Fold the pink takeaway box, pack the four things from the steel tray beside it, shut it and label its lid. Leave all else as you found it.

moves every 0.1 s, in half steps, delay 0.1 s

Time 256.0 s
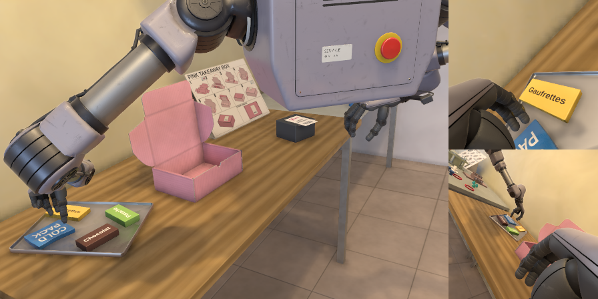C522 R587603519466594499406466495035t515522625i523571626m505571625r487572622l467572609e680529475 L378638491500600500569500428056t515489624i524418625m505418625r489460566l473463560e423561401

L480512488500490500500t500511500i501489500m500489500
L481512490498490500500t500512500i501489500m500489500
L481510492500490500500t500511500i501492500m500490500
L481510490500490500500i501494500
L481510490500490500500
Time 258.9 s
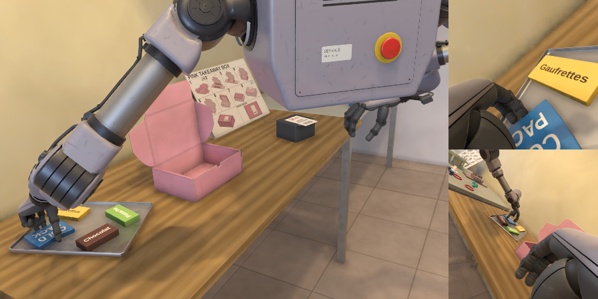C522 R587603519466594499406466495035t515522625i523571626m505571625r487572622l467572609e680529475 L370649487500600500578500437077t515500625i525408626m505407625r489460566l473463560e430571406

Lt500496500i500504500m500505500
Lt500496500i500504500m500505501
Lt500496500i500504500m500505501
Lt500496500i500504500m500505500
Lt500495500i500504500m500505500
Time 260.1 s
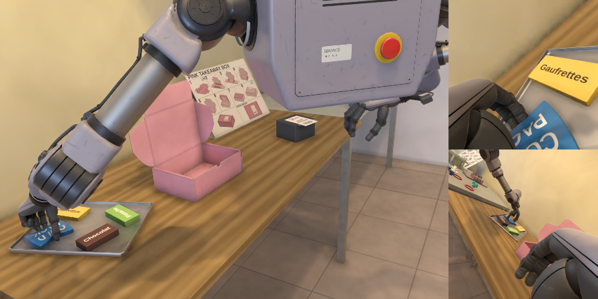C522 R587603519466594499406466495035t515522625i523571626m505571625r487572622l467572609e680529475 L370649487500600500578500437056t515491624i523420626m505420625r489460566l473463560e430571406

Lt500495500i500505500m500505500
Lt500495500i499506500m500505500
Li499506500m500505500
Lt501494500i499506500m500506500
Li499507499m500506499
Lt501499500i499508499m500506499
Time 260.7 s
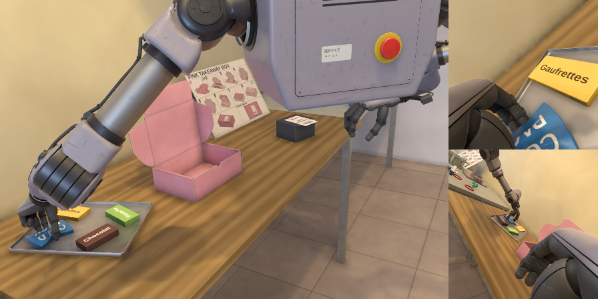C522 R587603519466594499406466495035t515522625i523571626m505571625r487572622l467572609e680529475 L370649487500600500578500437049t515489624i523426626m505425626r489460566l473463560e429571406

Lm500506499
Li499506500m500505500
Lt500498500i499506500m500505500
Li499506500m500505500
Li499508499m500506499
Li499508499m500506499
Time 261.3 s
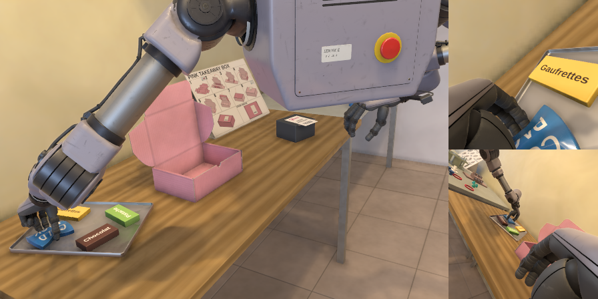C522 R587603519466594499406466495035t515522625i523571626m505571625r487572622l467572609e680529475 L370649487500600500578500437046t515492624i522432626m505431626r489460566l473463560e429571406

Li499508499m500506499
Lt500497500i499507499m500506499
Li499508499m500506499
Lm500506499
Li499507499
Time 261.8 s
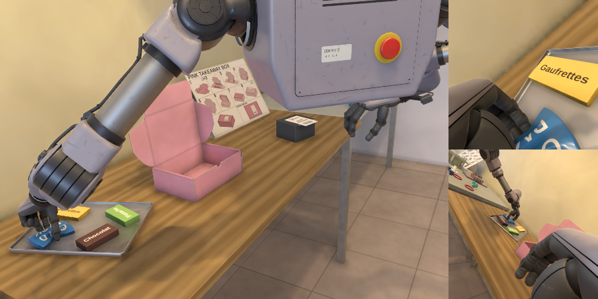C522 R587603519466594499406466495035t515522625i523571626m505571625r487572622l467572609e680529475 L370649487500600500578500437041t515493624i522438626m505437626r489460566l473463560e429571406

Li499508499m500506500
hold
Li499508499m500506499
Li499509499m500507499
Li500503499m500507499
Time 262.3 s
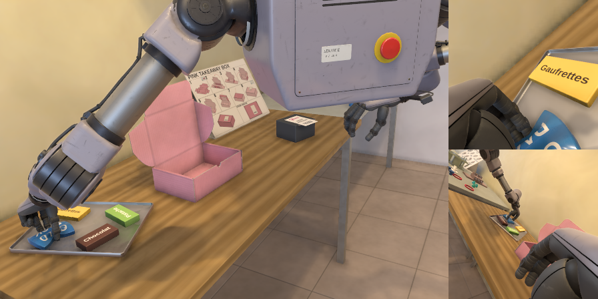C522 R587603519466594499406466495035t515522625i523571626m505571625r487572622l467572609e680529475 L370648487500600500578500437038t515495624i521443627m505441626r489460566l473463560e429571406

Li500503498m500507499
Li500502498m500508499
Li500499499m500507499
Li500498499m500506499
Lt501487500i499507498m500503498r500500499l500499499
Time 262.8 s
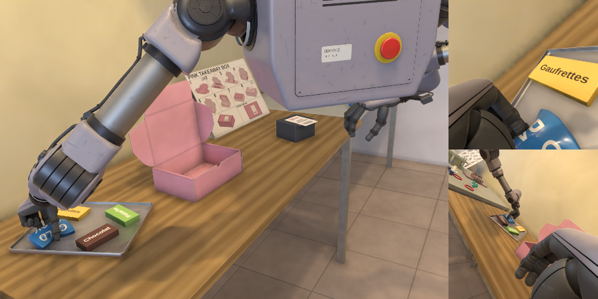C522 R587603519466594499406466495035t515522625i523571626m505571625r487572622l467572609e680529475 L370649487500600500578500437031t515495624i521448626m505449626r489460566l473463560e429571406

Lt501480499i499512496m500506496r500500497l500500498
Lt501475498i499515495m500509495l500500497
Lt501477497m500510495r500500497
Lt501479497m500509497r500500497l500500498
Lt502481497m500506498l500500498
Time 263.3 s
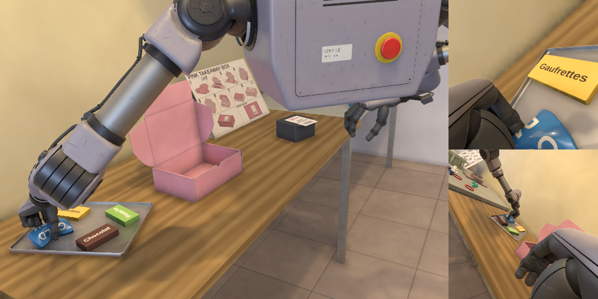C522 R587603519466594499406466495035t515522625i523571626m505571625r487572622l467572609e680529475 L370649487500600500578499437012t515483624i520457623m505456623r489460563l473463557e429571406

L500502500r500500497l500500498
Lt502481497r500499497l500500498
Lt502481496l500499498
Lt502481496r500499498l500499498
Lt502481496r500499498l500499498
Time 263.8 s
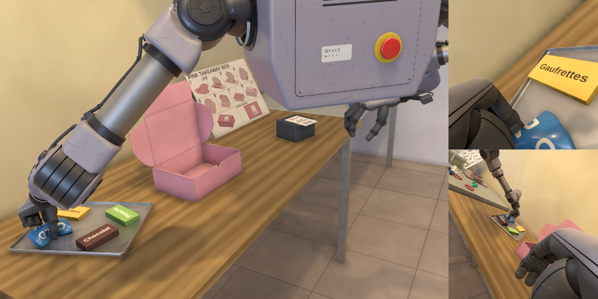C522 R587603519466594499406466495035t515522625i523571626m505571625r487572622l467572609e680529475 L370649487500600500578499437008t515480624i520457623m505457623r488459558l473462554e429571406

hold
Lt502482496r500499499l500499499
L500504500r500499499
Ll500499499
Ll500499499
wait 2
